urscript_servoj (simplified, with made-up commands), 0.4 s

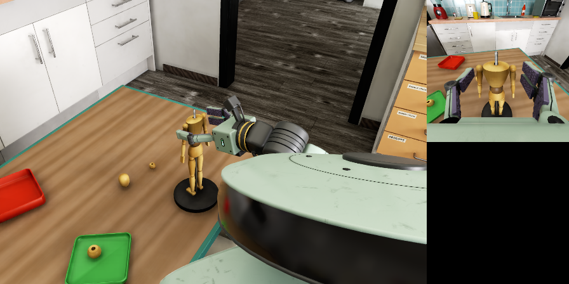R joints 81 80 -46 138 -98 62 31, 670 -1 244, 84 47 -28, 49 -87 0, 92. Torso joints 599. Base. Camera 2 191 741, 74 -26 -62, -32 -95 1
servoj([1.4054, 1.3902, -0.7954, 2.4076, -1.7157, 1.0796, 0.5324])
rq_move(60)
set_torso([0.599])
set_base([0.000, 0.000, 0.0000])

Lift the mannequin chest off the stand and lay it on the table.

servoj([1.4068, 1.3877, -0.7964, 2.4090, -1.7175, 1.0779, 0.5299])
rq_move(112)
